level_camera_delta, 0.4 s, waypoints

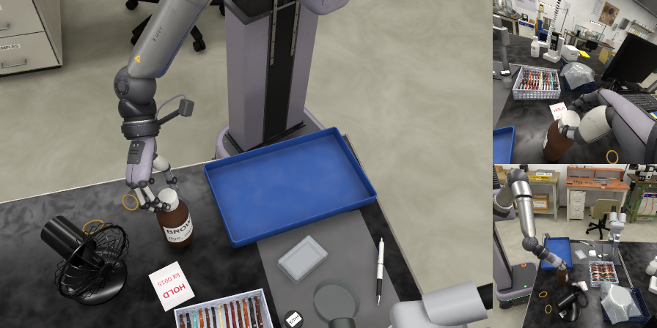R -133 729 441, 44 87 -20, -42 0 -91, 25, tips 13 20 104, 20 56 105, 5 58 105, -8 34 49. Camera 880, 1 82 58, 100 -1 0

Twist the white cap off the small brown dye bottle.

R508463501502500505485t504534486i497483494m499482492r500501498
